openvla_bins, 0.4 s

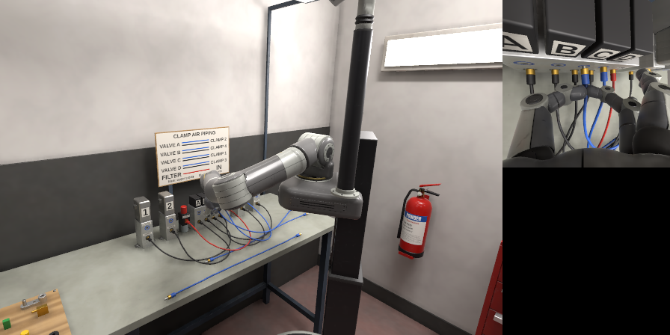R -174 225 1500, 0 59 81, 75 -53 39, 0, tips 0 -11 158, 30 95 176, 0 9 163, -30 95 176. Base. Camera 720, 2 -96 -27

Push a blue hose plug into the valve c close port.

127 128 127 128 128 128 0 128 131 126 128 128 128 128 126 124 128 128 128 128 128 128
